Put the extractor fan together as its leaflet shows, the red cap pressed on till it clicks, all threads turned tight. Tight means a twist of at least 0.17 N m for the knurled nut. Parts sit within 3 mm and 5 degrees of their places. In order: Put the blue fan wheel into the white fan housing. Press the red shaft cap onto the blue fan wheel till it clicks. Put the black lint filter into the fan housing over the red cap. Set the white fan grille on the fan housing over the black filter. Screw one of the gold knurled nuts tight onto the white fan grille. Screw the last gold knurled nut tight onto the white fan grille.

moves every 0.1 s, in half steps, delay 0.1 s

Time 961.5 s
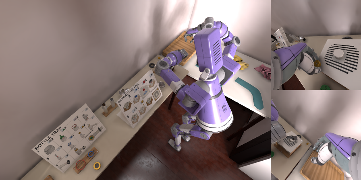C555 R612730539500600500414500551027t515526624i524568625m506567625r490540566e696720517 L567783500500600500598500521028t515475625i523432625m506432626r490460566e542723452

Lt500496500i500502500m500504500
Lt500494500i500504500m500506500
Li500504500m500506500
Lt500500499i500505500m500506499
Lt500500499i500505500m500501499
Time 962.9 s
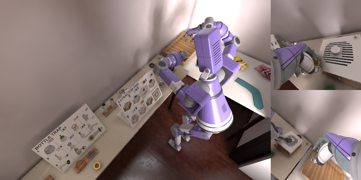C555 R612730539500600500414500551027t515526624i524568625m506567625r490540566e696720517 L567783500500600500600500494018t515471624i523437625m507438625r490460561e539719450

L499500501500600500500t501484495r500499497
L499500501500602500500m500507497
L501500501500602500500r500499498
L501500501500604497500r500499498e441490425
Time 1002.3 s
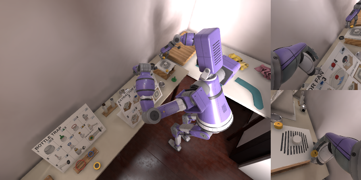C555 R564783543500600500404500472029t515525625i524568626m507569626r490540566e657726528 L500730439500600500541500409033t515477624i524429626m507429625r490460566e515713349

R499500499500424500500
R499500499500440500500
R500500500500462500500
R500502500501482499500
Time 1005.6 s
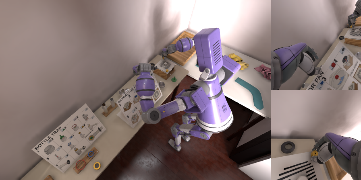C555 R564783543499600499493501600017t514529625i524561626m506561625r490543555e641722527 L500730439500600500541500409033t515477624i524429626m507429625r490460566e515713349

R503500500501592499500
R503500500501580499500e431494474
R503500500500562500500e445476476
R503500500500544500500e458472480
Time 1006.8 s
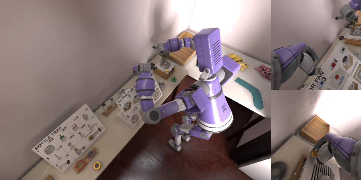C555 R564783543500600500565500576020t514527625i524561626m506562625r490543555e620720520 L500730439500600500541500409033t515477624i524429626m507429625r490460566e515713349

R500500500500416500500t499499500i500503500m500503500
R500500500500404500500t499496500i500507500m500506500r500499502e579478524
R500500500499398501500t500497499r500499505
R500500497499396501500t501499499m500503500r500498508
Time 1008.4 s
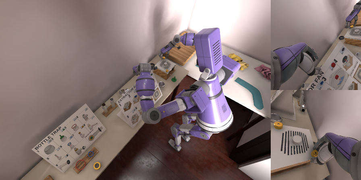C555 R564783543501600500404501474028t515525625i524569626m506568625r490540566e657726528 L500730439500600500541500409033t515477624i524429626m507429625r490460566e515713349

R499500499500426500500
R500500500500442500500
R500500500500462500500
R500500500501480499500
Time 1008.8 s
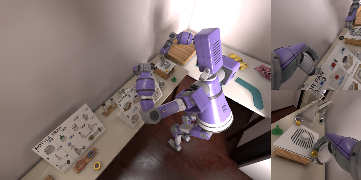C555 R564783543500600499426499433028t515525625i524569626m506568625r490540566e644730527 L500730439500600500541500409033t515477624i524429626m507429625r490460566e515713349

hold
hold
hold
Rt500506500i500493500m500495500
hold
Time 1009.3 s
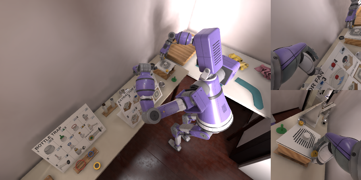C555 R564783543501600500430500429028t515525625i524569626m506568625r490540566e641731527 L500730439500600500541500409033t515477624i524429626m507429625r490460566e515713349

Rt500506500i500493500m500495500
Rt500500499i500493499m500495500
Ri499498499m500497500
Rt501508498i499496499m500498499
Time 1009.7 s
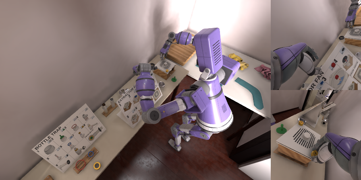C555 R564783543501600500430500429019t515529625i525562626m506563626r490540566e641731527 L500730439500600500541500409033t515477624i524429626m507429625r490460566e515713349

Rt501515497i499494498m500497498r500500497
Rt502519495i499492497m500495497
R500500500499510501500t501517495i498491497m500494497r500500497
R500500500500530500500r500500497
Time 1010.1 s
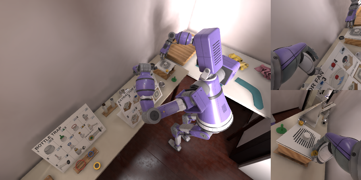C555 R564783543501600500430500429017t515530624i525562626m506563625r490540564e641731527 L500730439500600500541500409033t515477624i524429626m507429625r490460566e515713349

R500500500500554500500
R499500501500574500500r500500497e572482505
R499500501501584501500
R499500501501586501500t503515496r500501497
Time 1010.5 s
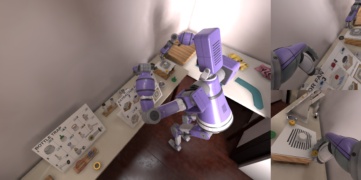C555 R564783543501600500410501457017t514531624i524562626m506563625r490540560e651729528 L500730439500600500541500409033t515477624i524429626m507429625r490460566e516713349

R499500501499584501500
R500500503499582501500e524462498
R500500503499580501500r500501498e513476498
R500500500500582500500
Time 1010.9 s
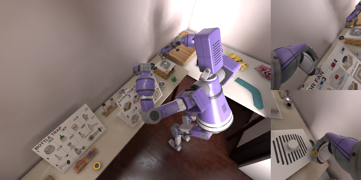C555 R564783543501600500401501516017t515530625i524562626m506563625r490541558e660723528 L500730439500600500541500409033t515477624i524429626m507429625r490460566e516713349

R500500503500590500500
R500500503500594500500
R500500503500602500500e442498500
R500500503501604501500
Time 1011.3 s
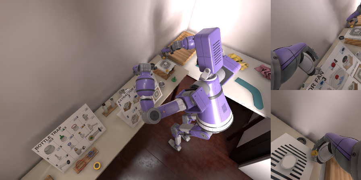C555 R564783543500600499428501570017t515530625i524562626m506563625r490542556e657721528 L500730439500600500541500409033t515477624i524429626m507429625r490460566e516713349

R500500503503606500500e416498493
R500500503501606499500
R500500503499606499500e406504480
R501500501500602500500
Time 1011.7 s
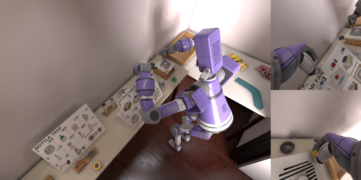C555 R564783543499600500494500600017t515530625i524561626m506562625r490542556e640722527 L500730439500600500541500409033t515477624i524429626m507429625r490460566e515713349

R501500501501596499500e418508473
R503502500500584497500e428492471
R503500500499564499500e444478475
R501500501500546500500e461480480
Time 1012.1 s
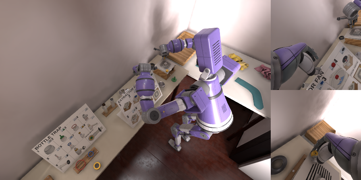C555 R564783543500600500557500582017t515530625i524561626m506562625r490542556e624722522 L500730439500600500541500409033t515477624i524429626m507429625r490460566e515713349

R501500501500526500500
hold
hold
Ri499493498r500501500
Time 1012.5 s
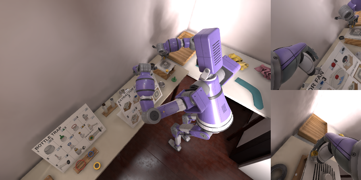C555 R564783543500600501573500568017t515530625i524561626m506562625r490542556e619720519 L500730439500600500541500409033t515477624i524429626m507429625r490460566e515713349

Rt501508498i499497499m500498499
R503500503500494500500t500499500i499500500m500501500r500499500
R503500503500476500500i500501500r500499500
R501500501497456500500t500499500i500502500m500502500e536482514
R500502500497434500500t500499500i500503500m500503500
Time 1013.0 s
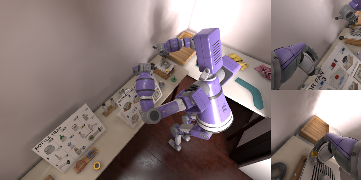C555 R564783543500600501566499575021t515526625i524562626m506563625r490542556e620719520 L500730439500600500541500409033t515477624i524429626m507429625r490460566e515713349

R500502500497416500500t500498500i500504500m500504500
R501502499500404500500t500498499i500506500m500504500r500499504e576478524
R500500500500398500500t500499499r500499505
R500500497499396501500i500502500r500499505
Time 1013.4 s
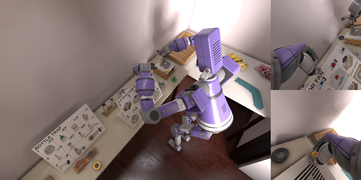C555 R564783544500600501513499599028t515524625i524567626m506567625r490541558e632715524 L500730439500600500541500409033t515477624i524429626m507429625r490460566e515713349

R499500499497394500500t500501500r500499506e594502517
R499500499499394501500m500500501
R499500499499394501500e579504506
R500500497499404501500r500500502
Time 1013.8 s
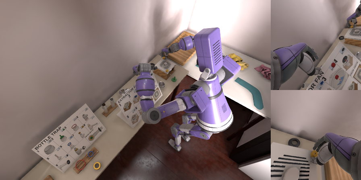C555 R564783543501600500442500582028t515525624i524568626m506568625r490540565e650715527 L500730439500600500541500409033t515477624i524429626m507429625r490460566e516713349

R499498499499412501500e540494499
R499496501499416501500
R497496503500422503500
R499502501500428503500
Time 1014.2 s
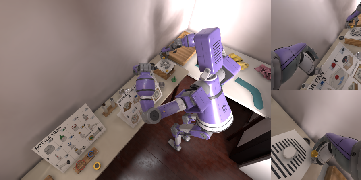C555 R564783543501600500406501533028t515525624i524568626m506568626r490540566e658714528 L500730439500600500541500409033t515477624i524429626m507429625r490460566e516713349

R497498500499424501500e496554504
R500500500499418501500e479574505
R500502500499412501500
R500500500499416501500
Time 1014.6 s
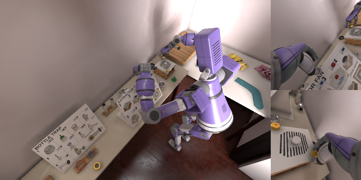C555 R564783543500600500402500479028t515525624i524568626m506568626r490540566e657725528 L500730439500600500541500409033t515477624i524429626m507429625r490460566e515713349

R499500499500424500500
R499500499500440500500
R500500500503458500500
R501500501503480500500
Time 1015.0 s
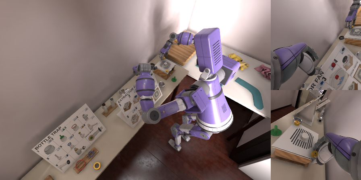C555 R564783543500600499424499435028t515525624i524568626m506568626r490540566e645731528 L500730439500600500541500409033t515477624i524429626m507429625r490460566e515713349

hold
hold
hold
Rt500505500i500494500m500495500
Rm500494500
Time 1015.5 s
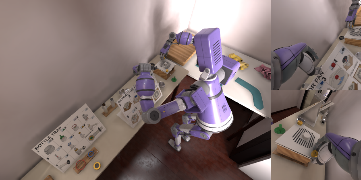C555 R564783543500600500427500431028t515525624i524568626m506568626r490540566e643731527 L500730439500600500541500409033t515477624i524429626m507429625r490460566e515713349

Rt500505500i500493500m500494500
Rt499500500i500493500m500494500
Rt500505499i499497499m500497499r500500499
Rt501511497i499495498m500496497r500500497
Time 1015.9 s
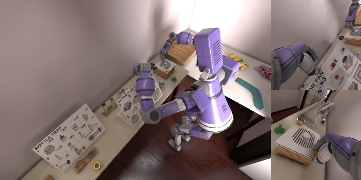C555 R564783543500600500427500431019t515528625i524562627m507562627r490540566e643731527 L500730439500600500541500409033t515477624i524429626m507429625r490460566e515713349

Rt502517495i499494497m499494496
Rt501515495r500500497
R500500500500508500500i499491497m499492497r500500497
R500500500500528500500t501514496r500500497
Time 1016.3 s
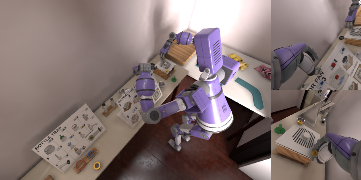C555 R564783543500600500427500432017t515530624i524562626m506562625r490540563e643731527 L500730439500600500541500409033t515477624i524429626m507429625r490460566e515713349

R500500500500550500500r500500497e551488507
R500500500500572500500
R500500503500584500500t502515496r500501497
R500500503499584501500
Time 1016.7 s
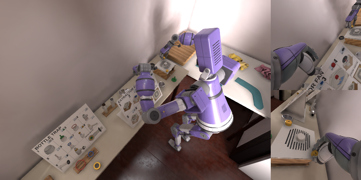C555 R564783543501600500406501466016t514530624i525561625m506562625r490540559e652729528 L500730439500600500541500409033t515477624i524429626m507429625r490460566e515713349

R501500501499582501500e540464499
R500500500499580501500t502515496r500501499
R500500500500580500500
R500500500500582500500e494494500
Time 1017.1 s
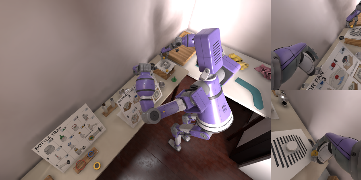C555 R564783543500600499403501523016t515530624i525561625m506562625r490542557e660722528 L500730439500600500541500409033t515477624i524429626m507429625r490460566e515713349

R501500501500588500500i497492498r500501499
R500500503500596500500
R500500503501602501500e441494499
R500500503501604501500
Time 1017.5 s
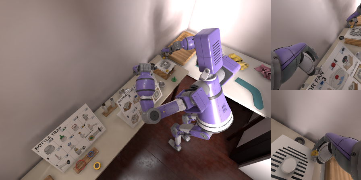C555 R564783543500600499435501576017t515530624i524562626m506561625r490543556e656722528 L500730439500600500541500409033t515477624i524429626m507429625r490460566e515713349

R501500501500606500500i499491497m501494498
R501500501500606500500e406502486
R501500501501606499500
R501500501501600499500
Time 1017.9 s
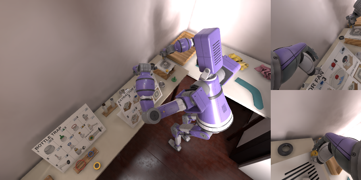C555 R564783543499600500505500600017t515529625i524561626m507561625r490543556e640722527 L500730439500600500541500409033t515477624i524429626m507429625r490460566e515713349

R501500501499594499500e420510474
R501502501499582499500e430492473
R501500501500564500500e444480475
R501500501500548500500e457478479
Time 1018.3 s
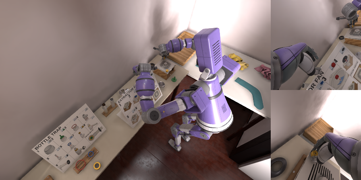C555 R564783543499600500563500578017t515529625i524561625m507561625r490543556e624723522 L500730439500600500541500409033t515477624i524429626m507429625r490460566e515713349

R501500501500526500500
hold
hold
hold
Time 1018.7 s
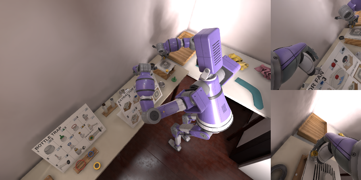C555 R564783543499600500575500567017t514529625i524561625m507561625r490543556e618720519 L500730439500600500541500409033t515477624i524429626m507429625r490460566e515713349

Rt502512497i499495498m499496498
R501500501500494500500t501504499i499498499m500499499
R501500501500478500500t500499500i500501500m500501500
R501500501500456500500t500499500i500501500
R501500501500434500500t500499500i500502500m500502500e547478520
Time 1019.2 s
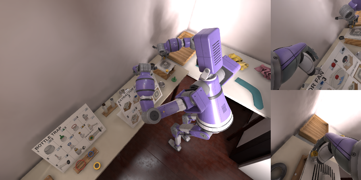C555 R564783543500600501567500574020t515527625i524562625m507562625r490543556e620719520 L500730439500600500541500409033t515477624i524429626m507429625r490460566e515713349

R500500500500418500500t499499500i500503500m500503500
R500500500499406499500t499496499i500506500m500506500r500499502
R500502500499398499500r500499505e587486524
R500500500499396501500t500499500r500499505
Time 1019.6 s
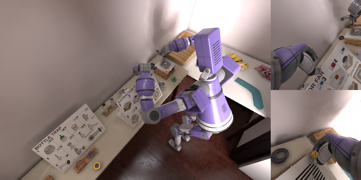C555 R564783543500600500515500599027t515524624i524566625m507567625r490542557e631716524 L500730439500600500541500409033t515477624i524429626m507429625r490460566e516713349

R499500499499396501500t500502500r500499506e590494516
R499500499499396501500t501502500r500499505
R499500499499396501500r500499504
R500500500499404501500e564502502
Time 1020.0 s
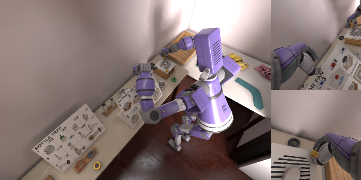C555 R564783543501600500444501583029t515525624i524568625m507569625r490541564e649715527 L500730439500600500541500409033t515477624i524429626m507429625r490460566e515713349

R500500500500412503500
R499498501500418503500
R499498501499422501500
R497498500499424501500
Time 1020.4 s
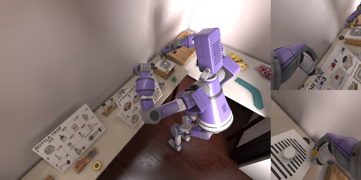C555 R564783543501600500407501535029t515525624i524568625m507569625r490540566e659716528 L500730439500600500541500409033t515477624i524429626m507429625r490460566e516713349

R497500500499422501500e493554504
R500500500499418501500e483566503
R500502500499416501500
R499500499501418501500
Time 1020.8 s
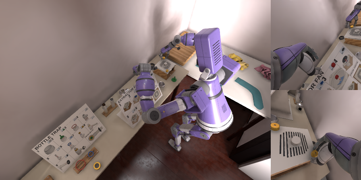C555 R564783543501600499402500480029t515525624i524568625m507569625r490540566e658725528 L500730439500600500541500409033t515477624i524429626m507429625r490460566e515713349

R499500499501428501500
R500500500500440500500
R500500500500458500500
R500500500501478499500
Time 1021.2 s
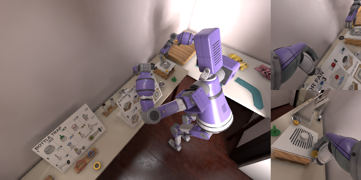C555 R564783543500600499422499438029t515525624i524568625m507569625r490540566e647730528 L500730439500600500541500409033t515477624i524429626m507429625r490460566e515713349

hold
hold
Rt500501500i500498500m500498500
Rt500504500i500495500m500495500
Rm500495500
